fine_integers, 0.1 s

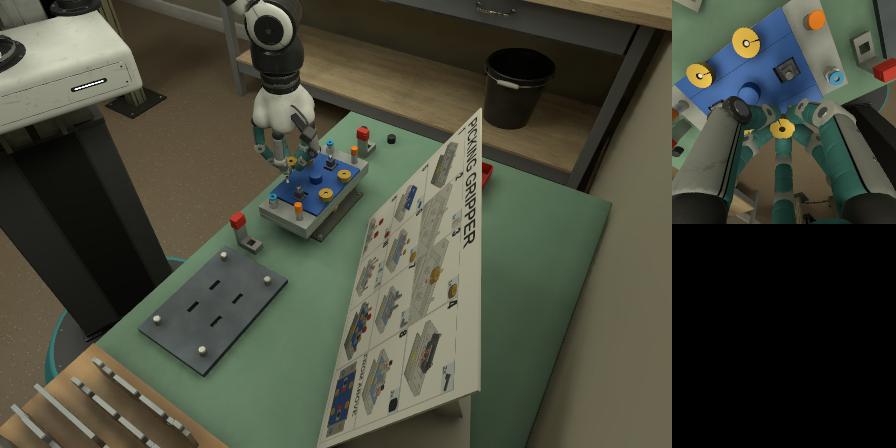R 380 373 112, 0 0 -100, -89 -46 0, 17, tips 0 -19 146, 17 -6 146, 9 12 146, -9 12 146, -17 -6 146. Base. Camera 961 76 636, -56 38 -73, 58 82 -2
38036,37319,11202,26827,-16268,43,1735,0,-1930,14616,1675,-553,14630,904,1219,14599,-945,1235,14593,-1729,-641,14608,0,0,0

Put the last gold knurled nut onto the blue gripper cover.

37920,36437,10899,27574,-14980,39,287,0,-327,13715,-517,-45,13274,-284,-454,13339,155,-365,13393,427,19,13283,15,-2,-1
